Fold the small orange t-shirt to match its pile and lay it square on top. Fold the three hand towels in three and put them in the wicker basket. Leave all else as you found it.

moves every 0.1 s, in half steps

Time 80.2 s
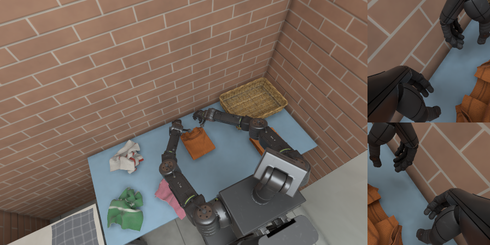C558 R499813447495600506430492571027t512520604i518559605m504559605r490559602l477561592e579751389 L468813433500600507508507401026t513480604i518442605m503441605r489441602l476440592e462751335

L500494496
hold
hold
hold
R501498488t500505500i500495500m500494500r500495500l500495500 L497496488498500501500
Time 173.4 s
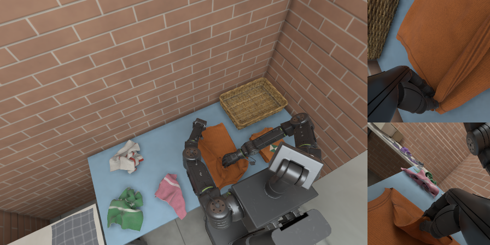C558 R538818364462591487413459471000t513532605i518543606m503541607r490538603l477540592e636749393 L496824431443582510426456449000t513469606i519456606m505457607r489462602l476460592e489749349

R492510488501500502500 L496502495
R492518488499500503500 L496504495
R494524492500500504500 L496506495
R497528493500500504500 L497508495
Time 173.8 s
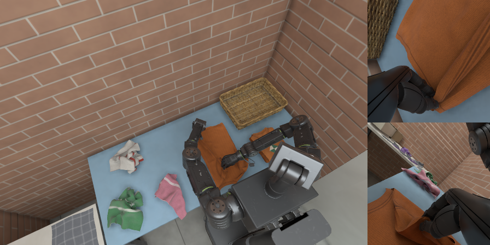C558 R537820362460591486414458471000t513532605i518543606m503541607r490538603l477540592e635752392 L496825430444582510426456449000t513469606i519456606m505457607r489462602l476460592e489749349

R497528495500500504500 L498508496
R499524494 L498506496
R498516496
hold
